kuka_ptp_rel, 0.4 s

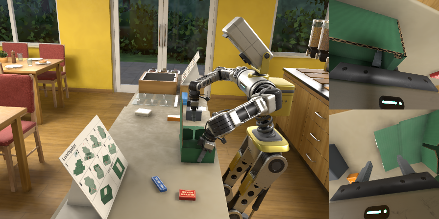R joints 48 76 -64 127 75 -83 52, 319 -292 93, -1 4 -100, 4 100 4, 70. L joints 79 35 -119 129 39 -74 107, 326 115 23, 33 -1 -94, 1 100 0, 14. Torso joints 416. Base. Camera 541 1403 762, -2 -94 -34, -100 1 3

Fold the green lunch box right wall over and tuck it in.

R: PTP_REL {A1 -4.61, A2 6.70, A3 -1.67, A4 -6.01, A5 -0.95, A6 8.22, A7 -10.20}
L: GRIP(13.9)
